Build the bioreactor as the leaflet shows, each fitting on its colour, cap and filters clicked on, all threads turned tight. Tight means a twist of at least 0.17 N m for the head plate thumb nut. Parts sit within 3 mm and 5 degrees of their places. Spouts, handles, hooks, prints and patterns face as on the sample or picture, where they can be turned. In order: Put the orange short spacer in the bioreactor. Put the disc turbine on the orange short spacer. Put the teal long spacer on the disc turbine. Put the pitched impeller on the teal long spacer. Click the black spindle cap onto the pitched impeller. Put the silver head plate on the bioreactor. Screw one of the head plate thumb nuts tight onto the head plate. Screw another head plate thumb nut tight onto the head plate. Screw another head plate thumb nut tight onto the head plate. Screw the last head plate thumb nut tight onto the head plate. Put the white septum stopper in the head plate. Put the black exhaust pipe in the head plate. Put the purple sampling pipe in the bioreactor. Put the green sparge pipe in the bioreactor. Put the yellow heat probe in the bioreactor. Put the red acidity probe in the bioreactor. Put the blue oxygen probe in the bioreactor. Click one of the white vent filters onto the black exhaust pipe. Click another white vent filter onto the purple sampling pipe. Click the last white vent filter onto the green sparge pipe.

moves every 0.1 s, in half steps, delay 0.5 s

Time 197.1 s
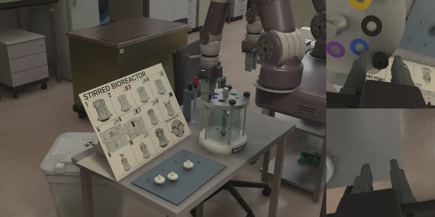C524 R596641677500600500566500575030e615524644 L542643601500600500446500416038e557524571

R501458498e498458505 L501460498e499462502
R502446496e498448504 L502446496e499448502
R502440496e500444500 L500440496e501444498
R500438496e502444496 L499438497e502444495
R500444496e501450498 L501444498e501450498
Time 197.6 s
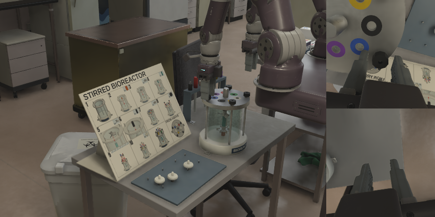C524 R596641677500600500566500575030e615524644 L542642601500600500446500416038e556523572

R499450497e499454502 L502452496e499454502
R501460498e497460507 L502462496e497460507
R501476498e497474507 L499476497e495474506
hold
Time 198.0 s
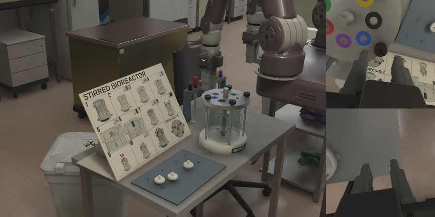C524 R596630677500600500566500575030e615513644 L542632601500600500446500416038e557513572

hold
hold
hold
hold
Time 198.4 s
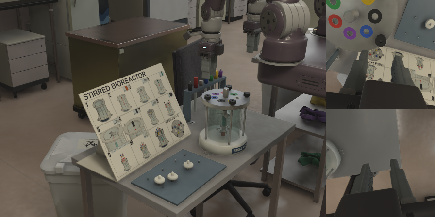C524 R596620677500600500566500575030e615503644 L542622601500600500446500416038e557503571

B501497500
L501498498 B503487498
B505477496
B505474496
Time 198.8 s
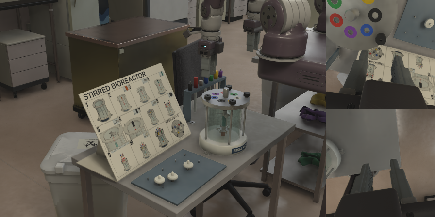C524 R596619677500600500566500575030e614502644 L542621601500600500446500416038e556502572

B504483498
hold
R495492487
hold
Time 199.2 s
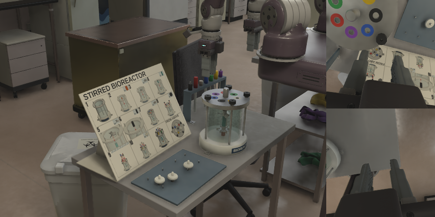C524 R597619678500600500566500575030e615502646 L542621602500600500446500416038e557502574

hold
hold
hold
hold
